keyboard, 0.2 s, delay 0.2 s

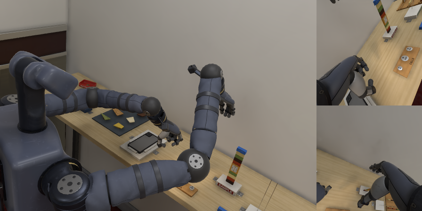R 309 570 989, 0 100 0, 77 0 63, 96, tips 15 -12 123, 21 106 124, 4 106 125, -13 107 122, -28 104 102. L 168 766 1015, -1 100 0, -92 -1 -39, 15, tips 17 -26 107, 17 -68 108, 6 -43 74, -10 -40 66, -22 -39 60. Camera 855, 8 49 87, 99 -16 0

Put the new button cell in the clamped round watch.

L> d31 f5 s43 e3 x1
